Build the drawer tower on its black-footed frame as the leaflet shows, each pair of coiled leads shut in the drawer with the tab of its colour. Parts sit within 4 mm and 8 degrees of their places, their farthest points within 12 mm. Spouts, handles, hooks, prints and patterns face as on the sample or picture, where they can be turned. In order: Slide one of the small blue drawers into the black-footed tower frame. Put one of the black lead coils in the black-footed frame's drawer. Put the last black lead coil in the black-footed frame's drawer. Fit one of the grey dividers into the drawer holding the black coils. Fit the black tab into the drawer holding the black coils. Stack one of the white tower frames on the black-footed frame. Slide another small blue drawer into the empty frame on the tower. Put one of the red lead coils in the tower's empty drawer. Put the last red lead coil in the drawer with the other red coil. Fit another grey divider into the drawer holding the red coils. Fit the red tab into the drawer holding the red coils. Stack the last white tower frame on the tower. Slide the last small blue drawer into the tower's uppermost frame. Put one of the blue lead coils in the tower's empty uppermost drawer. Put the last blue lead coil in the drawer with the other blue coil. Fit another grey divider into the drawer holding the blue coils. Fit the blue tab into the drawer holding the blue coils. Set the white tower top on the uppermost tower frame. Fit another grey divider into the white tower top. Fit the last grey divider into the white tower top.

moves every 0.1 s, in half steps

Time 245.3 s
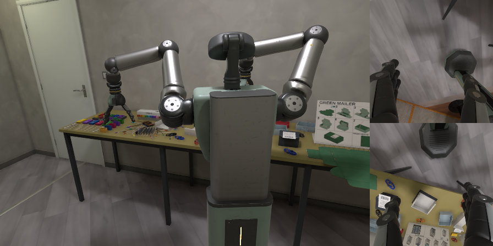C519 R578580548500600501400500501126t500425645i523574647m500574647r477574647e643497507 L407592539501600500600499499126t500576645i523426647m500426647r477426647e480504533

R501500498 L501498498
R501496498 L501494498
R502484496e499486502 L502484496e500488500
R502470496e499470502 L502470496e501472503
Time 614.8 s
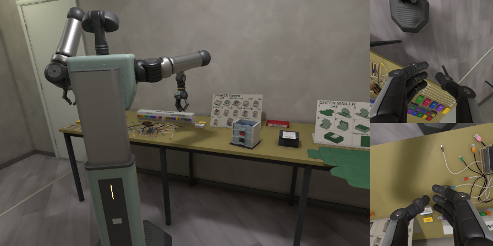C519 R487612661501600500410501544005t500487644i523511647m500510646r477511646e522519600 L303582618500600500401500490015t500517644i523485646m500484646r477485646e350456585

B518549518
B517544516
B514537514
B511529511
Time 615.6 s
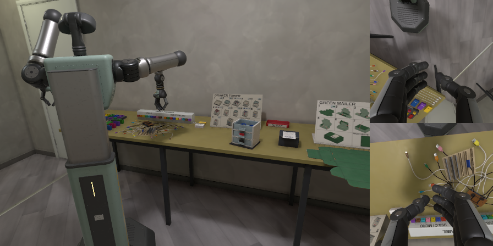C519 R451612673501600501407501538005t500487644i523511647m500510646r477511646e491519615 L271582618500600500401500483015t500517644i523485646m500484646r477485646e320456588

R503502497 B500500500
R493514497501498503500
R477528497501494503500
R463550496501488503500
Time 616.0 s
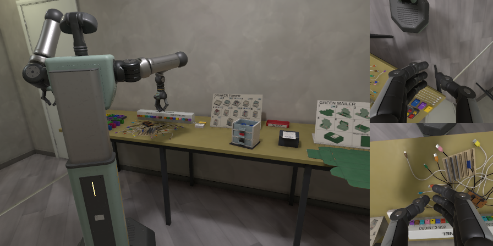C519 R450615673499600501407499536005t500487644i523511647m500510646r477511646e490520616 L272582618499600500401499483015t500517644i523485646m500484646r477485646e320456588

R455568494502486505500
R452580491501484507500
R452584491503482510500
R454582492503484510500e476534527
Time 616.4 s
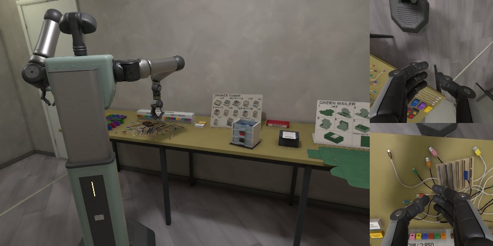C519 R440632672495600501403495524005t500487644i523511647m500510646r477511646e486527621 L271582618500600500401500483015t500517644i523485646m500484646r477485646e320456588

R456576493503484508500e471528529
R463558496502488505500e473526524
R474536496500492504500
R486516497
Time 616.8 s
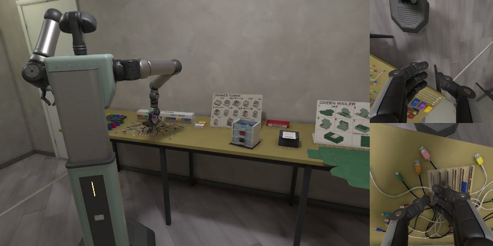C519 R432646672490600501402490515005t500487644i523511647m500510646r477511646e481532626 L271582618500600500401500483015t500517644i523485646m500484646r477485646e320455589

hold
R499498497502500501500
R499498497
hold
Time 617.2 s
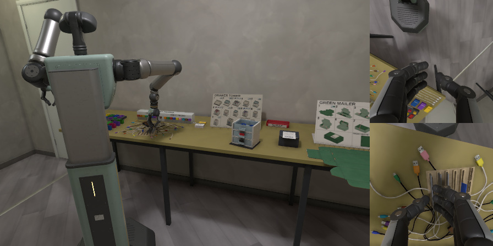C519 R431647671490599502402489515005t500487644i523511647m500510646r477511646e481533625 L272582618500600500401500483015t500517644i523485646m500484646r477485646e320455589

hold
R497504501
R498510506
R498514506503500499500
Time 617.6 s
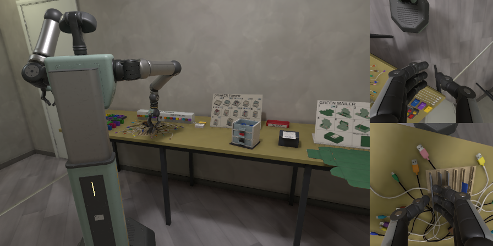C519 R431648673490599502402489515005t500487644i523511647m500510646r477511646e480533626 L272582618500600500401500483015t500517644i523485646m500484646r477485646e320455589

R498512506
R497506503
hold
hold
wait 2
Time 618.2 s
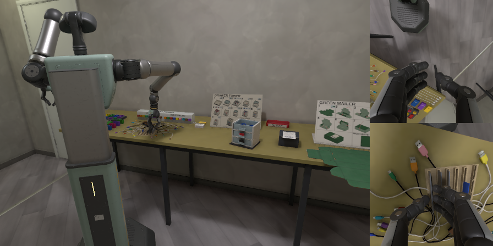C519 R431650673490599503402490515005t500487644i523511647m500510646r477511646e480535627 L272582618500600500401500483015t500517644i523485646m500484646r477485646e320455589

R497504501
R495510502
R496512500
R496512498
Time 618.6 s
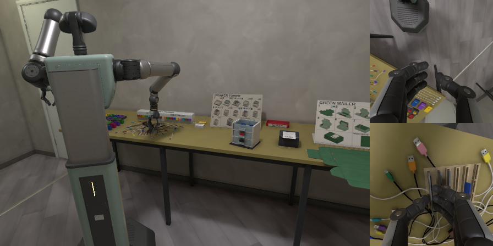C519 R431652674490599503402490515005t500487644i523511647m500510646r477511646e478536628 L272582618500600500401500483015t500517644i523485646m500484646r477485646e320455589

R499512497500502500500
R499510497
R498506499500500500500
hold
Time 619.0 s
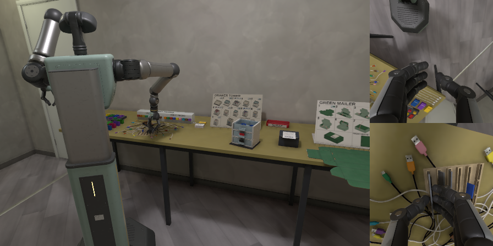C519 R430654674490599503402490515005t500487644i523511647m500510646r477511646e477537628 L272582618500600500401500483015t500517644i523485646m500484646r477485646e320455589

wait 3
R499498497
hold
hold
Rt500502500i500496500m500497500r500497500
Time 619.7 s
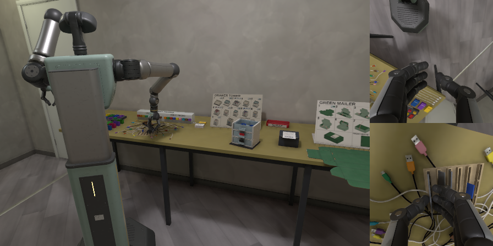C519 R430655674490599503402490515005t500487644i523511647m500510646r477511646e477537628 L272582618500600500401500483015t500517644i523485646m500484646r477485646e320455589

Rt500504500i500495500m500496500r500495500
Ri500495500m500496500
Rt500504500i500496500m500496500r500495500
R499492497t500508496i500495498m500496498r500496498
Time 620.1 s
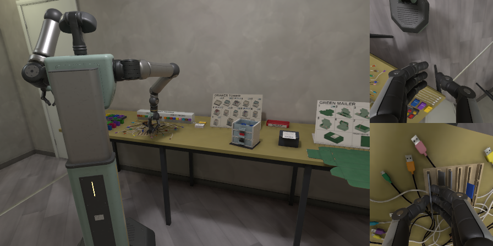C519 R430654674490599503402490515000t500489645i523507647m500507647r477507647e477537628 L272582618500600500401500483015t500517644i523485646m500484646r477485646e320455589

R499482497t500518490i500490495m500491496r500491495
R499468497t500526484i500486492m500487493r500487493
R499458497
R498456499i500486493m500487493r500486493
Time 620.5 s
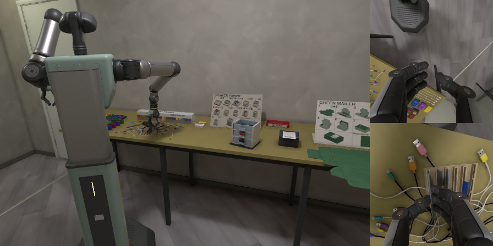C519 R430649674490599503402489515000t500491644i523505646m500506646r477506646e479535627 L272582618500600500401500483015t500517644i523485646m500484646r477485646e320455589

R499464497m500487494
R499476497
R499488497
hold
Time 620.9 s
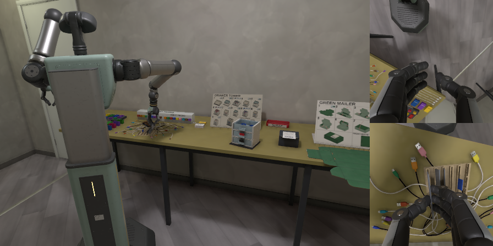C519 R430644674490599503402490515000t500491644i523505646m500506646r477506646e481532626 L272582618500600500401500483015t500517644i523485646m500484646r477485646e320455589

hold
hold
hold
R497484497e495486507
R497468497e501482503
